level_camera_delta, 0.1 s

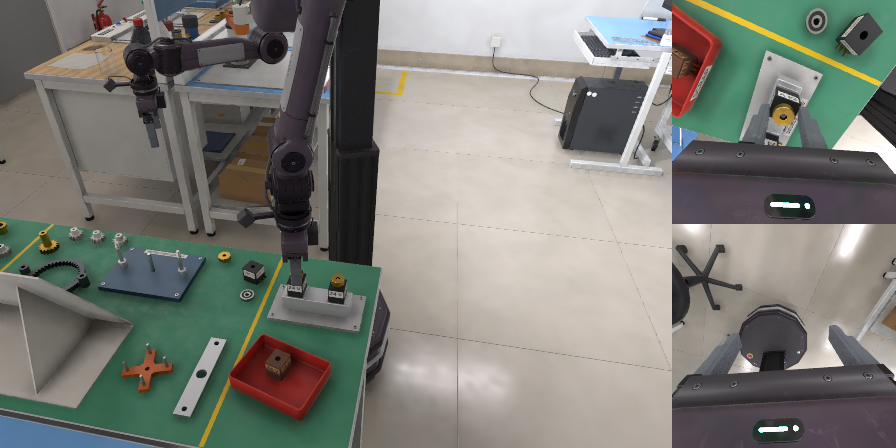R -503 623 1269, 0 100 0, -23 0 97, 110. L -76 664 738, 0 100 0, -10 0 100, 35. Base. Camera 1560, 0 59 80, 100 -1 0

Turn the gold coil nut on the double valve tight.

R500500500 L500500501500443500500 B500500500
